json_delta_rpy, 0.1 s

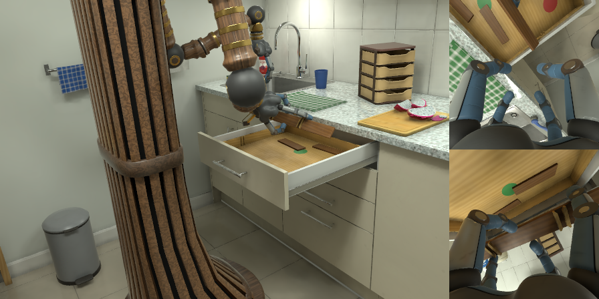R 527 -1 936, 81 2 -59, 57 27 78, 43, tips 0 -32 162, 116 -1 177, 0 31 162, -116 0 177. L 587 264 1065, 0 0 -100, -99 -15 0, 79, tips 0 50 179, 49 0 179, 0 -49 179, -49 0 179. Base. Camera -485 -1205 1413, 47 81 -35, 85 -53 -8

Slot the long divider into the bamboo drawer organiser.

{"right": {"position": {"x": 0.8, "y": -0.2, "z": 2.8}, "rotation": {"roll": -0.1, "pitch": -1.9, "yaw": 0.0}, "grip": 0.14}, "left": {"position": {"x": 1.8, "y": -14.5, "z": 0.1}, "rotation": {"roll": -0.1, "pitch": 0.1, "yaw": -2.9}}}
